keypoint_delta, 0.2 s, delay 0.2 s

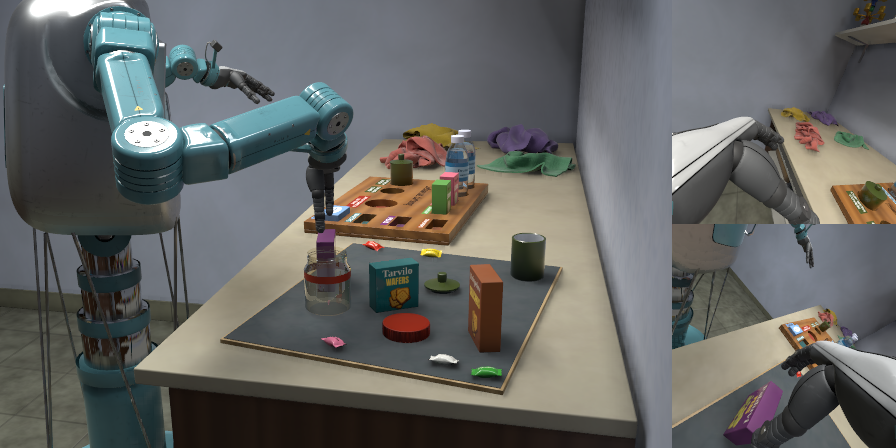R -31 354 1264, 0 100 1, 5 -1 100, 89, tips 15 -5 124, 24 99 125, 6 99 125. L -197 237 2016, 80 57 -18, -22 0 -98, 96, tips 15 12 123, 21 -106 124, 4 -106 125. Base. Camera 484, -1 28 96, 100 2 0

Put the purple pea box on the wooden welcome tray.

R506504492501500503499501494t500501500i500499500m500500499 L500500500 B500500500
